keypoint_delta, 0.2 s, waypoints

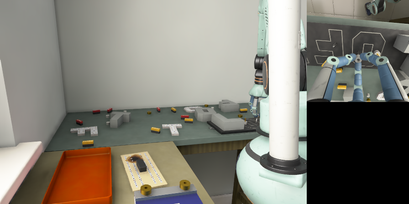R 505 323 1006, -1 100 0, -97 -1 25, 12, tips 0 -14 146, 13 7 146, -11 7 146. Base. Camera 381, 0 25 97, 100 0 0

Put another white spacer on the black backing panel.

R500502499490499503513499497t500509496i487493493m512495494
